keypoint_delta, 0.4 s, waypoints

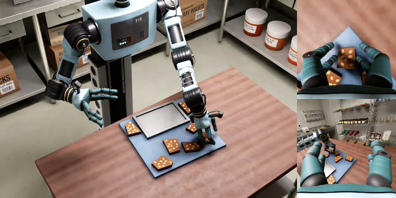R -148 969 977, 94 7 -34, -35 10 -93, 112, tips 19 -66 131, 19 66 131, -19 66 131, -19 -66 131. L 269 1195 1036, 40 91 -10, -24 0 -97, 59, tips 19 38 131, 19 -37 131, -19 -33 131, -19 33 131. Base. Camera 1236, 0 69 73, 100 -1 0

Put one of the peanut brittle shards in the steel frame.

R500500500500500500500500500 L500494499499501496501501505t500500500i500500500m500509499r500490499 B500500500
